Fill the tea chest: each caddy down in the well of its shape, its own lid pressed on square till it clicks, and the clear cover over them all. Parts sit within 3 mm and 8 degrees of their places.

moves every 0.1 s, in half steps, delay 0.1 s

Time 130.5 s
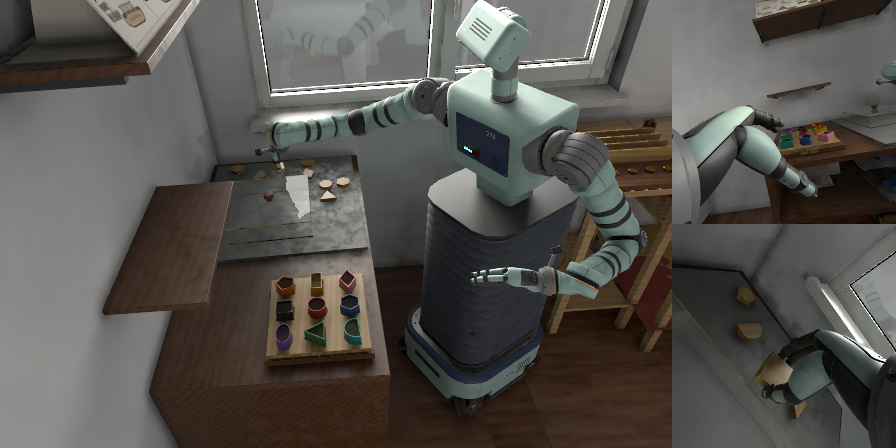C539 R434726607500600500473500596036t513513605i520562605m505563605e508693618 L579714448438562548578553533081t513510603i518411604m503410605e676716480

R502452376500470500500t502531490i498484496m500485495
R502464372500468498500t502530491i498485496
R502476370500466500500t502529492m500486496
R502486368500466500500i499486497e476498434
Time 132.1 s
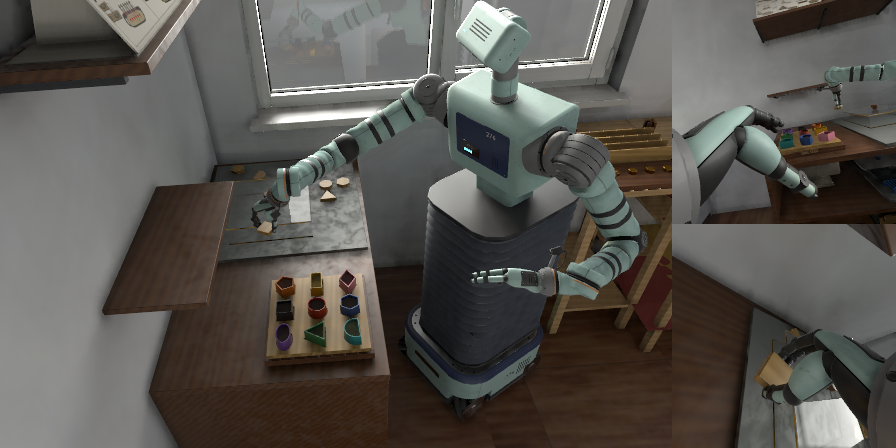C539 R435721515500600501412500547037t513513605i520563605m506563606e496688567 L579714448438562548578553533081t513510603i518411604m503410605e676716480

hold
hold
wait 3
B500499503
B499494513
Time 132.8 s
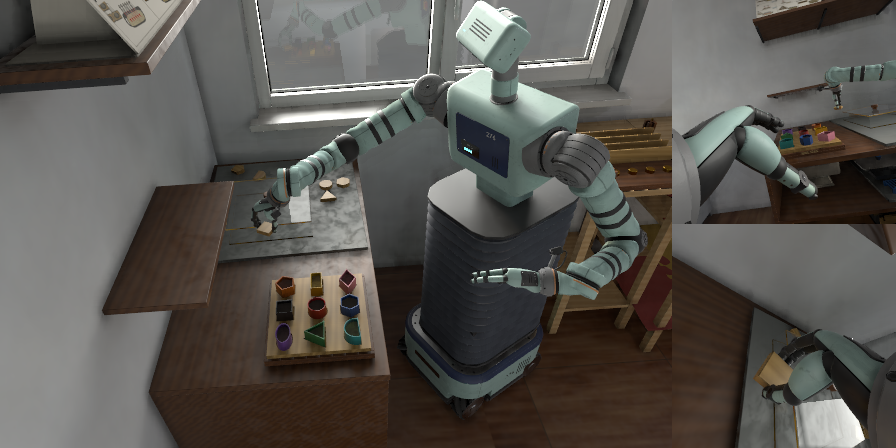C539 R435721515500600500412500547037t513513605i520563605m506563606e496688567 L579714448438562548578553533081t513510603i518411604m503410605e676716480

R500498504 B499488528
B499483541
R500498506 B499478552
Re496492502 B498474561
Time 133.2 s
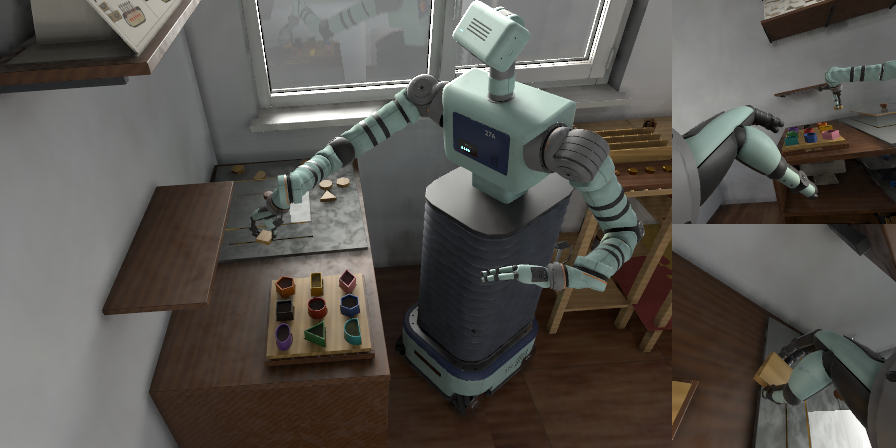C539 R436721503500600500408500538037t513513605i520563605m506563606e492688562 L585714450433561542574553541081t513510603i518411604m503410605e679716490

B498472568
B499470571
B499470570
B499472566
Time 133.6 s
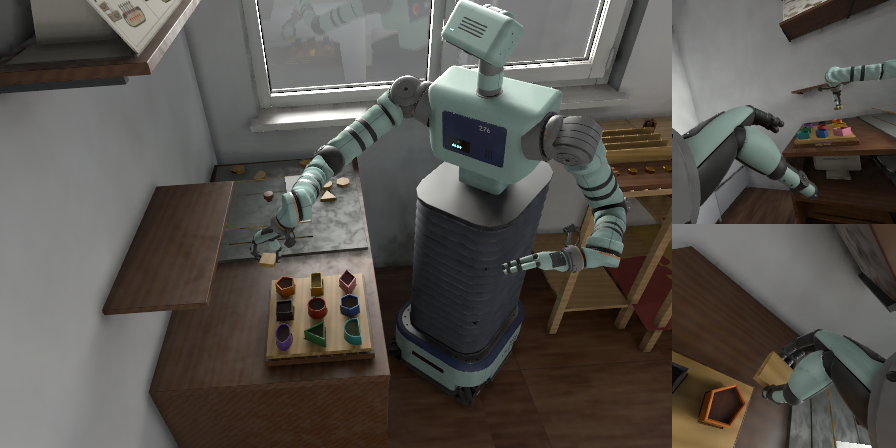C539 R441721478500600500402500518037t513513605i520563605m506563606e483687548 L598714458426561527564553555081t513510603i518411604m503410605e681716515

B499475560
B499479551
B499484539
B499489525
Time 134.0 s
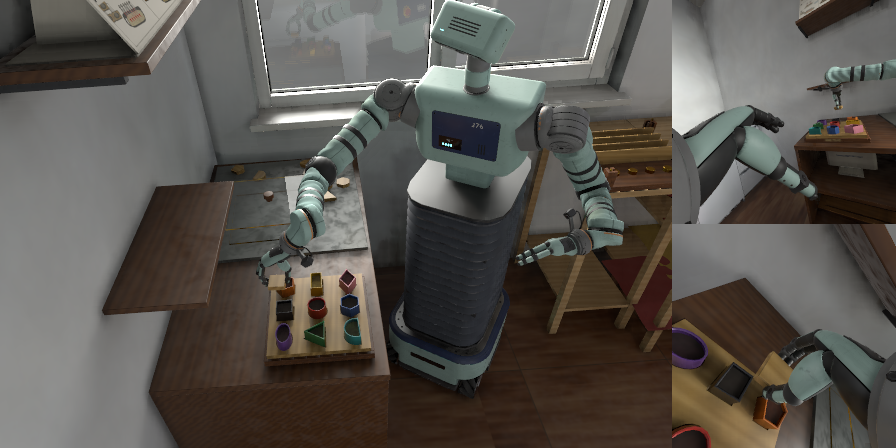C539 R449721459500600500400500501037t513513605i520563605m506563606e478687534 L607714466423562514554553566081t513510603i518411604m503410605e679716538

B499495511
hold
hold
hold
